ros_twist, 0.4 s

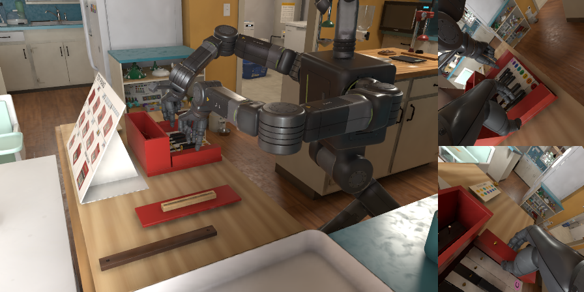R 535 -283 943, -2 -2 -100, 31 -95 1, 27, tips 17 25 126, 21 68 127, 3 67 127, -10 40 66, -21 39 60. L 475 -56 948, 12 2 -99, -18 98 0, 43, tips 15 -18 125, 24 -76 125, 7 -76 125, -10 -40 67, -21 -39 59. Base. Camera 617 968 1416, -19 -89 -42, -98 21 1

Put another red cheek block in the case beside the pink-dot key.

right_twist: {linear: {x: 0.000, y: -0.002, z: -0.034}, angular: {x: 0.00, y: 0.00, z: 0.00}}
right_gripper: {position: 0.012}
right_thumb: {thumb_x: 0.000, thumb_y: 0.000, thumb_z: 0.000}
right_index: {index_x: 0.000, index_y: 0.000, index_z: 0.000}
right_middle: {middle_x: 0.000, middle_y: 0.000, middle_z: 0.000}
right_ring: {ring_x: 0.000, ring_y: 0.000, ring_z: 0.000}
right_little: {little_x: 0.000, little_y: 0.000, little_z: 0.000}
left_twist: {linear: {x: 0.000, y: 0.000, z: 0.000}, angular: {x: 0.00, y: 0.00, z: 0.00}}
left_gripper: {position: 0.044}
left_thumb: {thumb_x: 0.000, thumb_y: 0.000, thumb_z: 0.000}
left_index: {index_x: 0.000, index_y: 0.000, index_z: 0.000}
left_middle: {middle_x: 0.000, middle_y: 0.000, middle_z: 0.000}
left_ring: {ring_x: 0.000, ring_y: 0.000, ring_z: 0.000}
left_little: {little_x: 0.000, little_y: 0.000, little_z: 0.000}
cmd_vel: {linear: {x: 0.000, y: 0.000}, angular: {z: 0.000}}
